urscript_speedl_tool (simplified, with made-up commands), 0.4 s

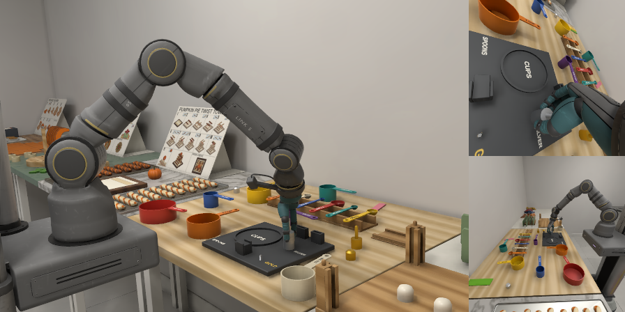R 99 397 1057, -6 97 -22, 24 23 94, 20, tips 12 21 104, 18 54 105, 3 55 105. Base. Camera 444, -1 19 98, 100 6 0

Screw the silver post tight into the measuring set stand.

speedl(in_tool([-0.005, 0.005, -0.001, -0.02, 0.39, 1.76]), a=5)
rq_move(238)
set_thumb([0.000, 0.000, 0.000])
set_index([0.000, 0.000, 0.000])
set_middle([0.000, 0.000, 0.000])
set_base([0.000, 0.000, 0.000])
